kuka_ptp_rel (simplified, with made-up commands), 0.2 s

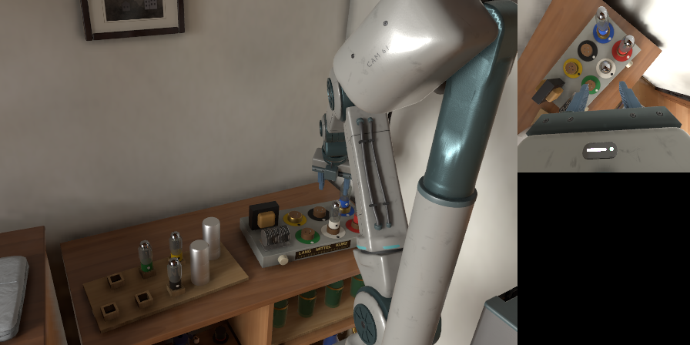R joints 10 31 -20 102 5 31 22, 565 -272 219, 20 -25 -95, -78 -62 0, 57. Torso joints 495. Base. Camera -322 501 921, 74 -45 -50, -50 -87 3

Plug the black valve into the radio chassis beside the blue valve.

PTP_REL {A1 -5.99, A2 -2.04, A3 -0.99, A4 3.35, A5 -1.78, A6 -0.18, A7 3.96}
